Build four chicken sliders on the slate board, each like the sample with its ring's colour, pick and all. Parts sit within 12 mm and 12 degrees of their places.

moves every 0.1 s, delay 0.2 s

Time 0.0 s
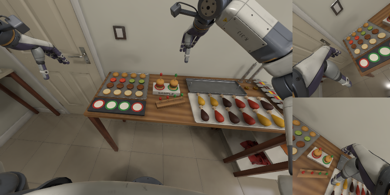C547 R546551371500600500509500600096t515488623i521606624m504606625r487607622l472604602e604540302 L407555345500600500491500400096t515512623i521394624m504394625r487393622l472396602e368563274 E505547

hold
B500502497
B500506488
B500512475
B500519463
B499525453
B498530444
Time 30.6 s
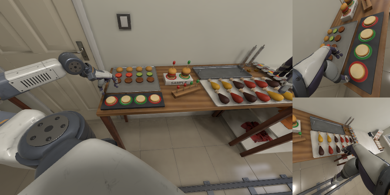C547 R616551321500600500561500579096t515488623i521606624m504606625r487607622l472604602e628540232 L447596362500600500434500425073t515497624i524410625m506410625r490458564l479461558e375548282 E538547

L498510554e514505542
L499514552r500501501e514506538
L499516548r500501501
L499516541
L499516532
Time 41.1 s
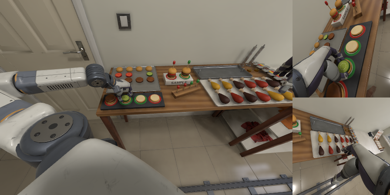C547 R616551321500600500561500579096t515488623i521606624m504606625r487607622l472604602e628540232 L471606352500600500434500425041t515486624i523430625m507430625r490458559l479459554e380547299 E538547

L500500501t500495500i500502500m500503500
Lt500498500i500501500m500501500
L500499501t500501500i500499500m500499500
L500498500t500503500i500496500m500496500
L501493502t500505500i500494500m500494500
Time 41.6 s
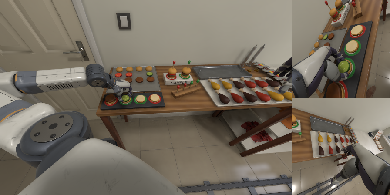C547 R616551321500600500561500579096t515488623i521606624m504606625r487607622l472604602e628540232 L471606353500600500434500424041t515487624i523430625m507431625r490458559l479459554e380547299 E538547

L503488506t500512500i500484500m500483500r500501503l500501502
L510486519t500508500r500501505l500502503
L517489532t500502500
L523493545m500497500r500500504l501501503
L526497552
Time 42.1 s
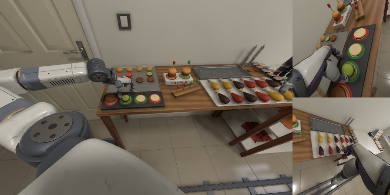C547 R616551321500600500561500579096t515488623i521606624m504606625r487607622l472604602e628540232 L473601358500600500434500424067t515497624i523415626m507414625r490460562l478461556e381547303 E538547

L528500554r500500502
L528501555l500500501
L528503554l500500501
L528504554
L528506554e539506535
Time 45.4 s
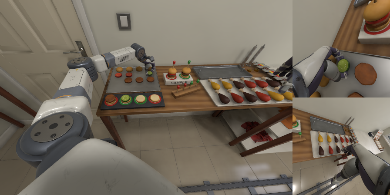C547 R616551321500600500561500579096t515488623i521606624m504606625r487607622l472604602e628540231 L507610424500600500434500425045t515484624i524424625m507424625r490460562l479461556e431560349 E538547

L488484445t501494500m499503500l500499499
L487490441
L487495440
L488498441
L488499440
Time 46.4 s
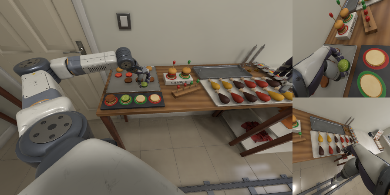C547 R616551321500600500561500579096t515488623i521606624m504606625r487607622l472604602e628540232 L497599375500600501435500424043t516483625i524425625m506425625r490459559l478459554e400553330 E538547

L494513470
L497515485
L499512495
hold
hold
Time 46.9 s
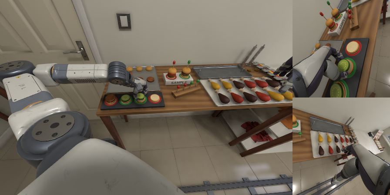C547 R616551321500600500561500579096t515488623i521606624m504606625r487607622l472604602e628540232 L492605354500600500435500424042t515483624i523426626m506426625r490459559l478459554e393551323 E538547

L500501500
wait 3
L500500500t500497500i500502500m500501500
Lt500501500i500499500m500499500
L500499500t500502500i500498500m500498500
L500498500t500504500i500495500m500496500
L500493500t500510500i500489500m500489500r500500502l500500501
L500486501t500513500i500485500m500486500r500501504l500500502
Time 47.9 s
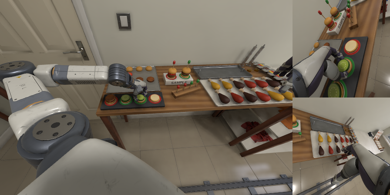C547 R616551321500600500561500579096t515488623i521606624m504606625r487607622l472604602e628540232 L492606353500600500434500424043t515484624i523425626m506425625r490459559l478459554e393552323 E538547

L501475503t500510500i500489500m500488500r500501505
L503468509r500501504l500500502
L509475526
L514489544r500500502l500500502
L517502554500500500500
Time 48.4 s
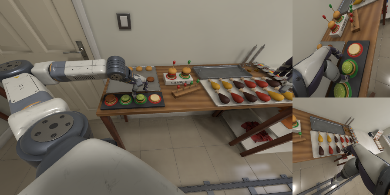C547 R616551321500600500561500579096t515488623i521606624m504606625r487607622l472604602e628540232 L492599354500600500434500424070t515496624i523410626m506411625r490460563l478459556e394551323 E538547

L518507556e525504525
L517511556l501502502e526503524
L517513555e526503522
L517516554
L516517551
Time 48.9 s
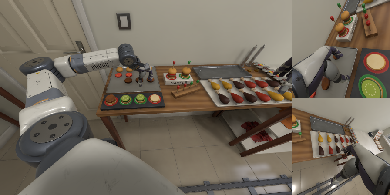C547 R616552321500600500561500579096t515488623i521606624m504606625r487607622l472604602e628540231 L500597379500600499434499425072t515497624i523410626m506410625r490460566l478460558e405554335 E538547

L513518543
L510517534
L506515522
L504512513
L502507506
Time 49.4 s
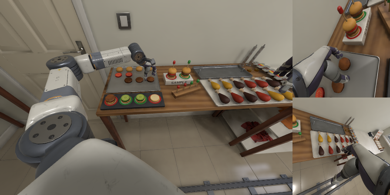C547 R616551321500600500561500579096t515488623i521606624m504606625r487607622l472604602e628540232 L507604402500600499434499425072t515497624i523410626m506410625r490460566l479461559e418556344 E538547

hold
hold
hold
L499507500t500495500i500503500m500505500
L500514499
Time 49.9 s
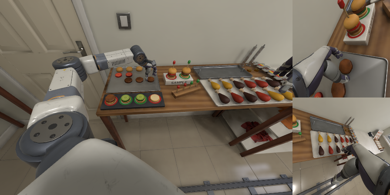C547 R616551321500600500561500579096t515488623i521606624m504606625r487607622l472604602e628540232 L508608406500600500434500425072t515497624i523410626m506410625r490460566l479461559e421558345 E538547

L500514499t500495500i500503500m500505500
L500508500t500496500i501503500m500505500
L500504500t500496500i501503500m500505500
Lt500496500i500504500m500505500
Lt500496500i500504500m500505500
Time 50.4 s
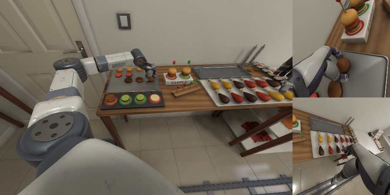C547 R616551321500600500561500579096t515488623i521606624m504606625r487607622l472604602e628540232 L508612405500600500434500424061t515491624i524414626m506416625r490460566l479461559e421559345 E538547

Lt500496500i500504500m500505500
Lt500501500i500504500m500499500
Li500505500m500499500
Li500505500
L500497500t500498500i500501500m500501500
L500491498t500492499i500501499m500503499r500500498l500499499
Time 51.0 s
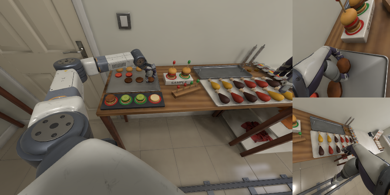C547 R616551321500600500561500579096t515488623i521606624m504606625r487607622l472604602e628540232 L508613405500600500434500425055t515490624i524421626m506419625r490460566l479461559e421559345 E538547

L501484490r500500497l500500497
L502481476t500493500i499503500m500503500
L504481461i499504500m500504500r500500497l501500497
L506483449m500505500r500500497
L506486443l501499498
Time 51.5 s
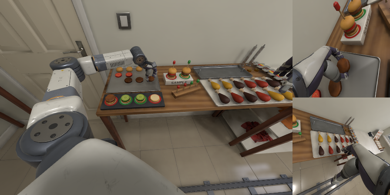C547 R616551321500600500561500579096t515488623i521606624m504606625r487607622l472604602e628540232 L508608401500600500434500424052t515487624i524421625m506420625r490460563l479461557e419558344 E538547

L506490441t500494499i500504499r500499498l500499498e489493494
L506494441
L506497442
L506502447t501494500i500505500r499499499
L505506455
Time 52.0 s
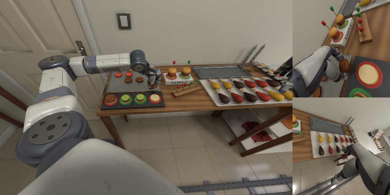C547 R616551321500600500561500579096t515488623i521606624m504606625r487607622l472604602e628540232 L512601371500600501435501424048t515486624i524422625m506423625r490459560l479460554e413555341 E538547

L504510468
L502513485
L501512495
Lt501494500m500504500
L499507500
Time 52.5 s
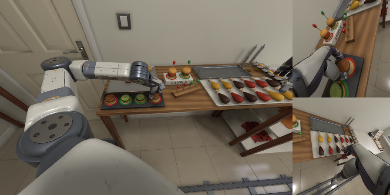C547 R616551321500600500561500579096t515488623i521606624m504606625r487607622l472604602e628540232 L514604355500600501435501424046t515485624i524424625m506423625r490459559l479460554e414556341 E538547

hold
hold
L499503501t500495499i500502500m500503500
L499500501t500498500i500501500m500501500
L499499501t500501500i500499500m500499500
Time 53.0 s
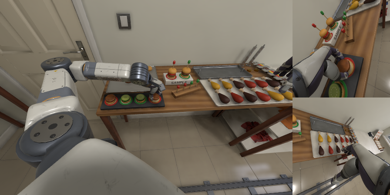C547 R616551321500600500561500579096t515488623i521606624m504606625r487607622l472604602e628540232 L514605355501600501434501425047t516486625i524425625m506423625r490459559l479460554e414557341 E538547

L499498501t500504500i500497500m500497500
L499494502t500505500i500495500m500495500
L498488504t500510500i500487500m500488500r500500502l500500502
L492482513t500507500i500490500m500491500l500500503
L484480523t500504500l500500503
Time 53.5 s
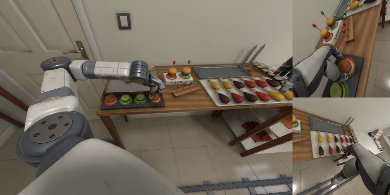C547 R616551321500600500561500579096t515488623i521606624m504606625r487607622l472604602e628540232 L514603355500600500434500424055t516490625i524421625m506419625r490459559l479460554e414556341 E538547

L475484534r500500502
L469489543r500500502l500500502
L466494547r500500502
L466498548r500500502
L466502547r500500502l501500501
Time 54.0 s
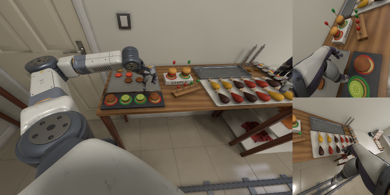C547 R616551321500600500561500579096t515488623i521606624m504606625r487607622l472604602e628540232 L503595370500600500434500425069t516495625i524412625m506411625r490459563l478460557e406553336 E538547

L466504547
L466505547r500501501l501501501
L466506547r500501501
L467509546
L467511546
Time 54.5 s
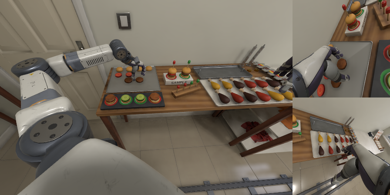C547 R616551321500600500561500579096t515488623i521606624m504606625r487607622l472604602e628540232 L486596393500600500434500425069t516495625i524412625m506411625r490459565l479460559e400553331 E538547

L468513545e505501506
L470515543e507500508
L474517536
L480517528
L487515517
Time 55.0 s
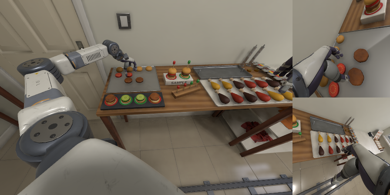C547 R616551321500600500561500579096t515488623i521606624m504606625r487607622l472604602e628540232 L470603415500600500434500425069t516495625i524412625m506411625r490460566l479461559e402554333 E538547

L493512509
L498507503
hold
hold
hold
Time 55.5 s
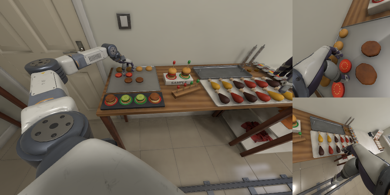C547 R616551321500600500561500579096t515488623i521606624m504606625r487607622l472604602e628540232 L465609422500600500434500425069t516495625i524412625m506411625r490460566l479461559e405555335 E538547

L500506500t499497500i500505500m500505500
L500512500
L501512500i500505500m500505500
L501507500t500497500i500505500m500505500
L500503500i500505500m500505500
Lt500497500i500505500m500505500
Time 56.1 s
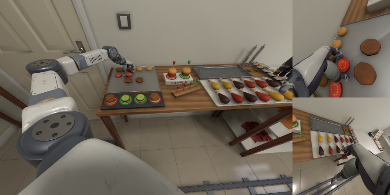C547 R616551321500600500561500579096t515488623i521606624m504606625r487607622l472604602e628540232 L465612421500600500434500425062t515493625i524416625m506416625r490460566l479461559e405556335 E538547

L500501500t500497500i500505500m500505500
Lt500497500i500505500m500505500
Lt500496500i500505500m500505500
Li500505500m500505500
Lt500501500i500505500m501500500
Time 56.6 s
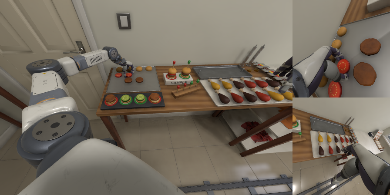C547 R616551321500600500561500579096t515488623i521606624m504606625r487607622l472604602e628540232 L465613422500600500434500424052t515490625i524424625m506423625r490460566l479461559e405556335 E538547

L500498500t501496500i499501500m500501500
L500491500t501493499i499501499m500502499r500500497l500500498
L503482496
L509473487t500493499i500504499m500504499r500500497l501500497
L518470475t500494500r500500497
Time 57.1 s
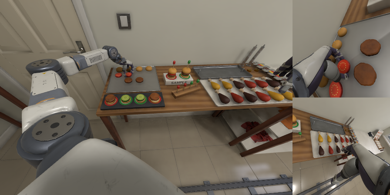C547 R616551321500600500561500579096t515488623i521606624m504606625r487607622l472604602e628540232 L466612421500600500434500425049t515489625i524426626m506425625r490460565l479461559e405556335 E538547

R500500499 L526473464l501499498
L532480456r500499497l500499498
L534485453
L535488452
L535491452
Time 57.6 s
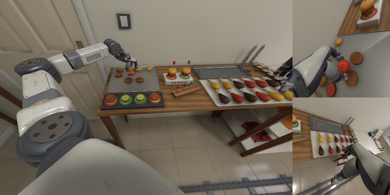C547 R616551321500600500561500579096t515488623i521606624m504606625r487607622l472604602e628540232 L477599406500600501434500424046t515488624i524427625m506426625r490459560l479460555e401553332 E538547

L535493452
L535495452
L536497451t499494500i500504500m500503500r500499499l500500499
L536499451e513499512
L535502452e517499515
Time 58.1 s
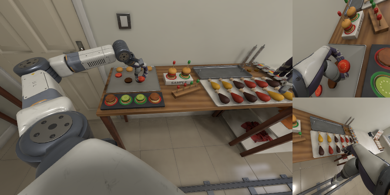C547 R616551321500600500561500579096t515488623i521606624m504606625r487607622l472604602e628540232 L492595385500600501435500424045t515488624i524427625m506427625r490459560l479460554e401553332 E538547

L535505452e522500518
L531509457
L525513466t501494499m500503499
L517516477
L508517489
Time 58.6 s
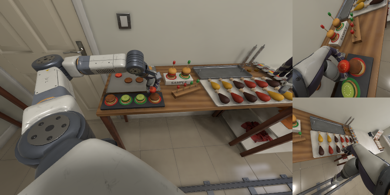C547 R616551321500600500561500579096t515488623i521606624m504606625r487607622l472604602e628540232 L511597359500600501435500424044t514487625i524429625m506427625r490458559l478460554e410553339 E538547

L502512497
hold
hold
L500501500
hold
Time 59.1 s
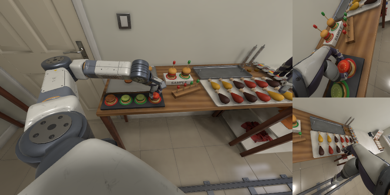C547 R616551321500600500561500579096t515488623i521606624m504606625r487607622l472604602e628540232 L514603355500600500434500424043t514486624i524429625m506428625r490458559l478460554e414556342 E538547

Lt501496500i499502500m500502500
L500500500t500499500i500501500m500501500
L500499500t500501500i500499500m500499500
Lt500503500i500497500m500496500
L500497501t500505500i500494500m500494500
L499493502t500514500i500482500m500483500r500501503l500500502
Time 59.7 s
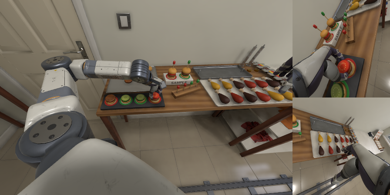C547 R616551321500600500561500579096t515488623i521606624m504606625r487607622l472604602e628540232 L514602355500600500434500424045t514488624i524428625m506427625r490458559l478460554e414556342 E538547

L497488506t501510500r500502503l500500503
L490487518t501505500r500502504l500500503
L482490532t501499500r500501503l500500503
L475495546t500498500
L472501552r500500502
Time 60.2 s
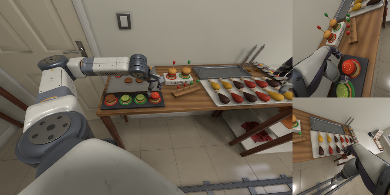C547 R616551321500600500561500579096t515488623i521606624m504606625r487607622l472604602e627540232 L512598360500600500434500425073t515498624i524410626m506410625r490460562l478460556e413555341 E538547

L471506555r500500502l501500501
L471509554
L471511553
L472513551l500501501
L476515545
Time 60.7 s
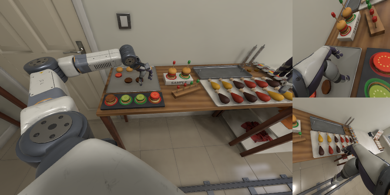C547 R616551321500600500561500579096t515488623i521606624m504606625r487607622l472604602e628540232 L499599383500600500434500425072t515497624i524410625m506410625r490460565l479460559e405554335 E538547

L481515536
L487513524
L493511513
L497507506
hold
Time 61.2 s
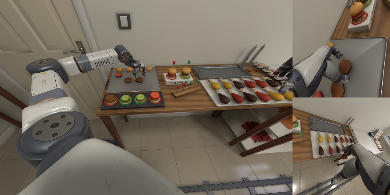C547 R616551321500600500561500579096t515488623i521606624m504606625r487607622l472604602e628540231 L488607403500600500434500425072t515497624i524410625m506410625r490460566l478461559e406555335 E538547

L500500500
hold
hold
L500507499t500494500i500505500m500505500
L501513499e500498501
L501513499m500505500
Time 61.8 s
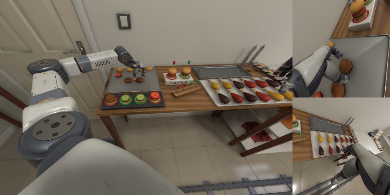C547 R616551321500600500561500579096t515488623i521606624m504606625r487607622l472604602e628540232 L487608404500600500434500425072t515497624i524410625m506410625r490460566l478461559e406556336 E538547

L501507501t500495500i500505500m500505500
L500504500t500495500i500505500m500505500
Li500505500m500505500
Lt500496500i500505500m500505500
Lt500501500i500505500m500499500
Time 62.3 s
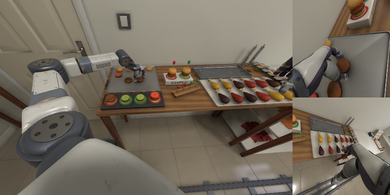C547 R616551321500600500561500579096t515488623i521606624m504606625r487607622l472604602e628540232 L488612404500600500434500425055t515488624i524418625m506418625r490460566l478461559e406555336 E538547

Li500501500m500499500
Lt500495500i499501500m500502500
Lt500492500i499501500m500504500r500500498l501500497
L500497500r500500497
L500491498i500503499m500504499
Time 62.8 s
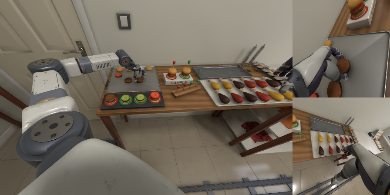C547 R616551321500600500561500579096t515488623i521606624m504606625r487607622l472604602e628540232 L488612404500600500434500425053t515488624i524421626m506419625r490460566l479461559e406555336 E538547

L501484490i500504499r500500497l500500498
L502480476l500500498
L503478461i500503500r500499498l500499498
L504481450
L504484444
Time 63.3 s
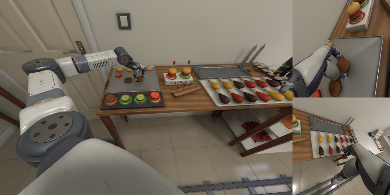C547 R616551321500600500561500579096t515488623i521606624m504606625r487607622l472604602e628540231 L488606398500600500434500424051t515487625i524421625m506420625r490460561l479461555e404554334 E538547

L504488442r499499498l500499499
L505491441
L505494441
L505498446
L503504455
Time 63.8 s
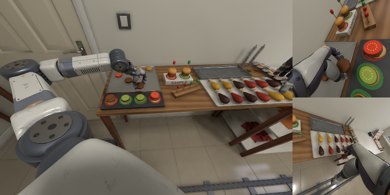C547 R616551321500600500561500579096t515488623i521606624m504606625r487607622l472604602e628540232 L491600370500600501435501424051t515487625i524422625m506421625r490459559l478459554e396552326 E538547

L502509469
L501512484
L501511495
hold
hold
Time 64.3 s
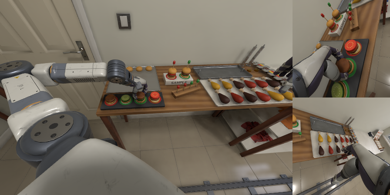C547 R616551321500600500561500579096t515488623i521606624m504606625r487607622l472604602e628540232 L492602353500600501435500424051t515487625i524422625m506421625r490459559l478459554e393551323 E538547

L500501500
hold
Lt501496500i500501500m500502500
L500500500t500499500m500501500
L500499500t500501500i500499500m500499500
Lt500503500i500497500m500497500
L500498500t500505500i500494500m500495500
L500492500t500511500i500489500m500490500r500500502l500500502
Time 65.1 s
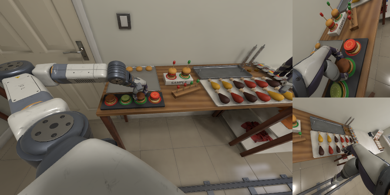C547 R616551321500600500561500579096t515488623i521606624m504606625r487607622l472604602e628540232 L492603353500600500434500424052t515488625i524421625m506420625r490459559l478459554e393551323 E538547

L500484501t500508500r500502503
L499472503r501502503l501502503
L496465508r500501503l501502503
L488471524r500500502l501501503
L479485541t500499500r500500502l500500502
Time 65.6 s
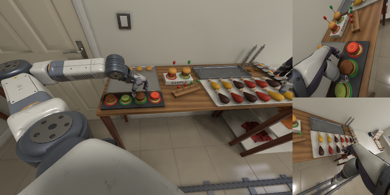C547 R616551321500600500561500579096t515488623i521606624m504606625r487607622l472604602e628540232 L492597354500600500434500424072t515497625i524410625m507410625r490461562l478459556e393551323 E538547

L473500552t500499500r500500502l500500502
L473509553
L474516553r500499501
L474519552r500499501
L474523550
